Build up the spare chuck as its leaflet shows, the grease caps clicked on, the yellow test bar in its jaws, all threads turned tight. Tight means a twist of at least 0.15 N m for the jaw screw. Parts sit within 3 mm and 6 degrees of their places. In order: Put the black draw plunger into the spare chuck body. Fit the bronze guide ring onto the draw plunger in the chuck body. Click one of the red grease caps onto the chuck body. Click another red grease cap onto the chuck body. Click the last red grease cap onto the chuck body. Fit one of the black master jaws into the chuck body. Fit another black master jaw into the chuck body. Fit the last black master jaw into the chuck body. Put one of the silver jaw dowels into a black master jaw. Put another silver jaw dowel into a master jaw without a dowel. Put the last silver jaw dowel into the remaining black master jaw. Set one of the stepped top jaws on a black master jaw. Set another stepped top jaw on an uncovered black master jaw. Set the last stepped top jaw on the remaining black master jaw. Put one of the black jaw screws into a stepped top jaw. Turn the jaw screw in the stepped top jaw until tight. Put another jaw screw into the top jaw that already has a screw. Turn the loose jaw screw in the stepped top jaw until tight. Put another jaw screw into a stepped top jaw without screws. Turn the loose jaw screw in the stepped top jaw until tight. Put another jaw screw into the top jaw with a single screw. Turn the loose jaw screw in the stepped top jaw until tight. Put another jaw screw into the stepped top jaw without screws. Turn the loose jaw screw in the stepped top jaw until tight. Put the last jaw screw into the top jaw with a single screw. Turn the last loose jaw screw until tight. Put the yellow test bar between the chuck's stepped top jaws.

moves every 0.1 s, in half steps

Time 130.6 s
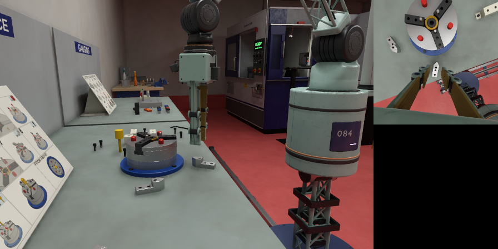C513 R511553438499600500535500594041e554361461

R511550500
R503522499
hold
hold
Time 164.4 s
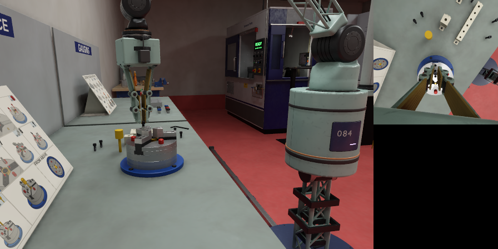C513 R464539455500600500586500551011e540367478

hold
hold
R500508500
R500514500
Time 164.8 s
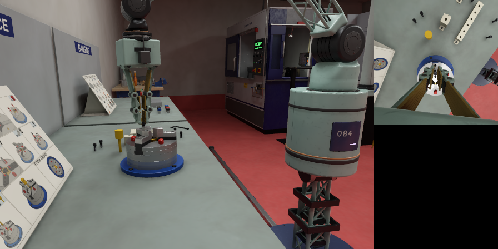C513 R464540455500600500586500551011e540368478

R500516500
R500512500
R500508500499498502500
R500506500
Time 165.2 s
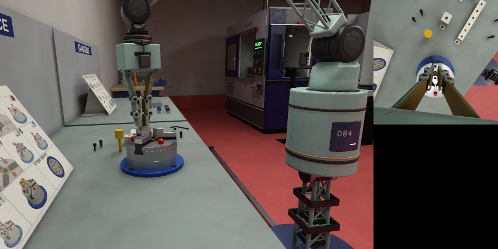C513 R464542455500600500586500552011e538369478

R500502500
hold
R500500500
hold
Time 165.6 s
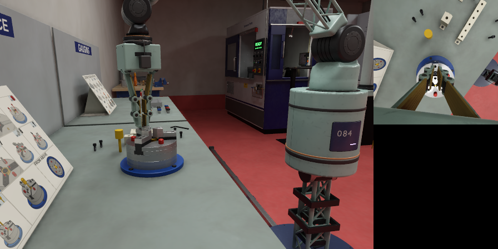C513 R464543455500600500586500552011e538369478

R500500500500504500500
R502500501500518500500
R502500501500530500510
R502500501500524500507
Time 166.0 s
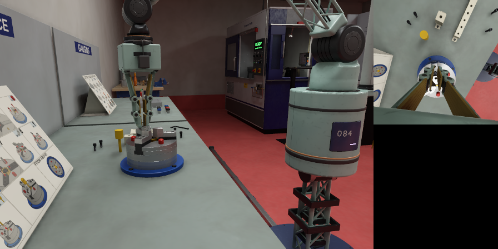C513 R464543455500600500592500539011e538369478

hold
hold
R500498500
R500490500
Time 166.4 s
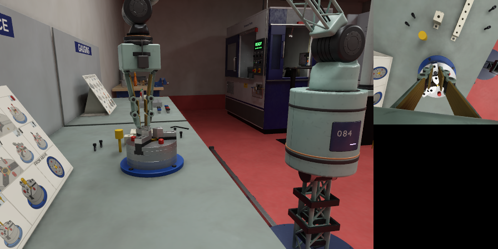C513 R464542455500600500593500538018e538369478

R501480498500496500540
R506476491500478500540
R511480483500454500540
R514486475500436500540
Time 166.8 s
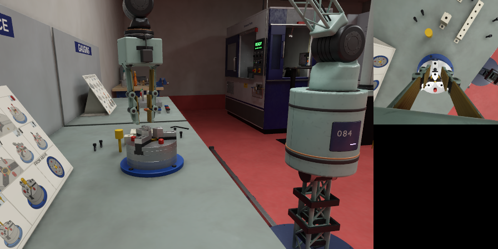C513 R466538453500600500582500557046e541366478

R515490474500426500540
R516494472501422498540
R517496472501420498540
R518498471498420499540
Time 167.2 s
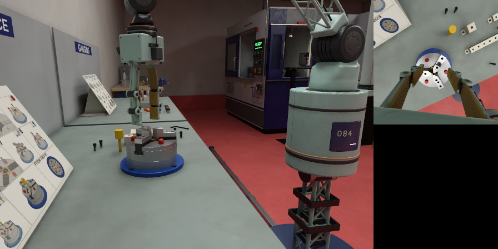C513 R469537447500600500538500593091e544365474

R517498472498420499540
R517502472500422500540
R517504472500422500540
R518506471498422499540
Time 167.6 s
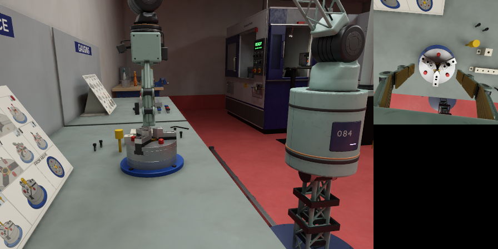C513 R473537441499600500481500598149e546364471

R516508472499424497534
R514514475501430498500
R513520479500442500500
R509536488498468499500
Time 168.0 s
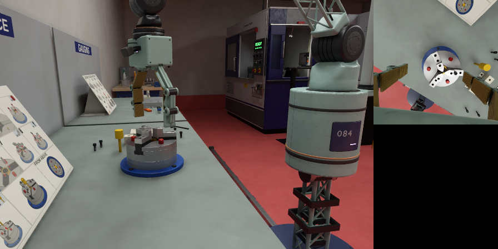C513 R476540436500600500438500578175e546366467

R501548496498490499500
R498548499
R503536499
R507518492
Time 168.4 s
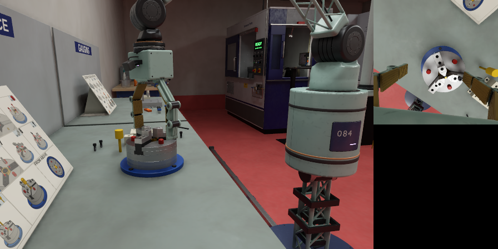C513 R476549436501600500437501578175e541371465

R514508486
R519500495
R525500508
R532500513
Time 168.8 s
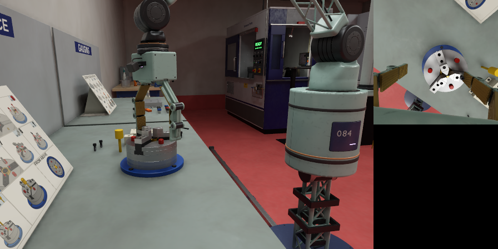C513 R479550436500600500436500577176e542370465

R531498514
R517498511
R499498504
R475500486
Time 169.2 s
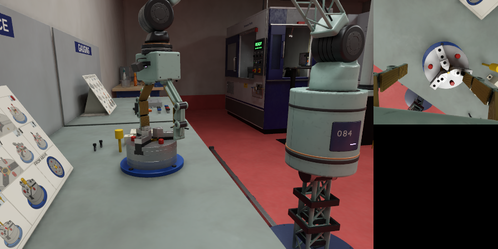C513 R480550438500600499437501578176e543369466

R462500470
R476500469
R499500480
R518500498
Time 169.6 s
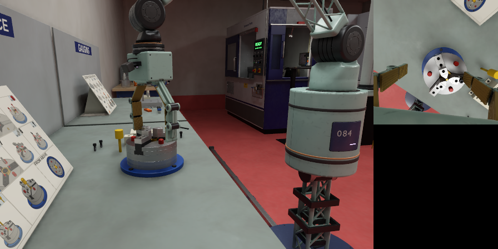C513 R476550434501600500437501578176e541372463

R529500509
R538500519
R539498520
R529498509
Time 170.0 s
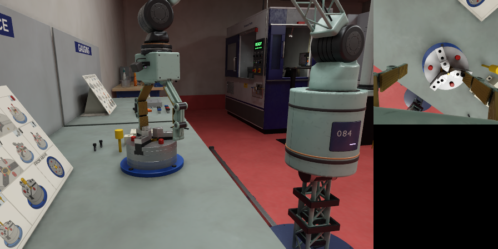C513 R481550438500600499436501577176e543369466

hold
R510498496
hold
hold
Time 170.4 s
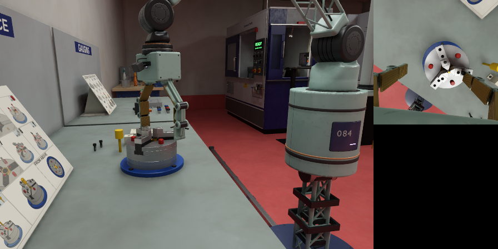C513 R481550438501600499437501578176e543369466

R505498498
R497500501
R482500491
R465500475
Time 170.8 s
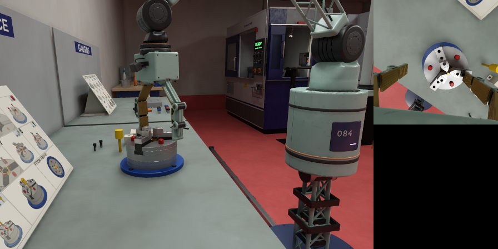C513 R479550437501600499437501578176e542369466

R470500468
R488500476
R510500491
R524500505
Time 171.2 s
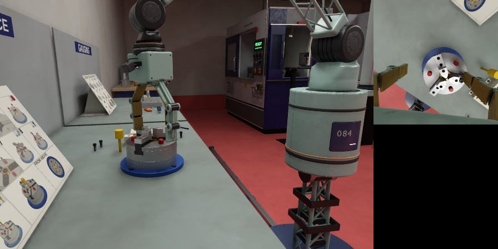C513 R476550434501600500437500578176e541372463

R535500516
R541500521
R528498517
R510498513
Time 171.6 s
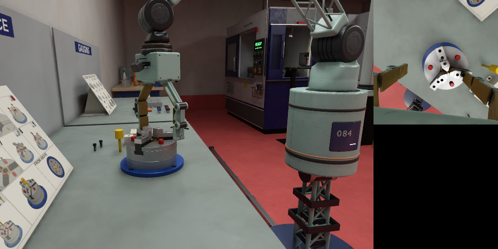C513 R481550438500600499436501577176e543369466

R489498496
R467500476
R468500468
R490500477
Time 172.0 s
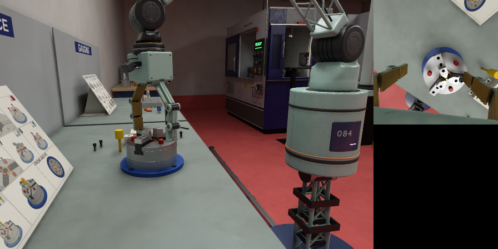C513 R476550434501600500437501578176e541372464

R512500492
R526500506
R535500516
R541500523
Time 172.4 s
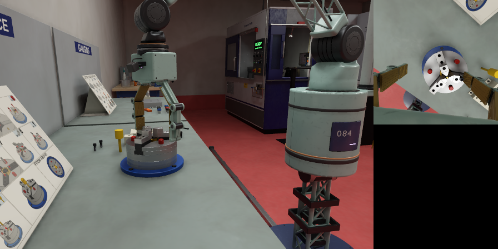C513 R478550436499600499435500576176e542370465

R531498519
R516498515
R492500499
R471500480
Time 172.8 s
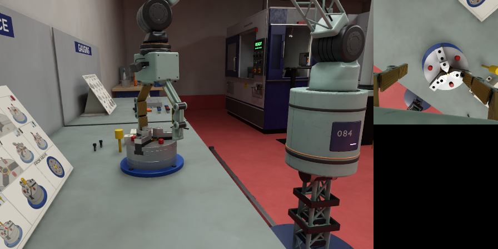C513 R479550437500600499436501577176e542369466

R471500471
R490500477
R512500492
R524500505
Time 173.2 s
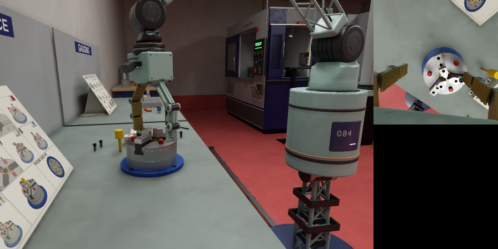C513 R476550434500600500437500577176e541372463

R535500516
R541500521
R528500517
R510500513
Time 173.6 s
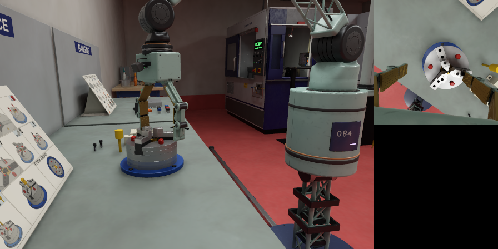C513 R481550438500600499436501577176e543369466

R485500494
R467500476
R470500468
R490500477
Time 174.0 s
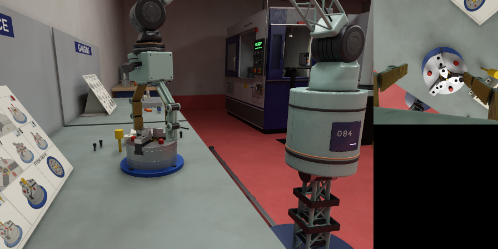C513 R476550434501600500437500578176e541372464

R512500492
R526500506
R536502517
R541500521
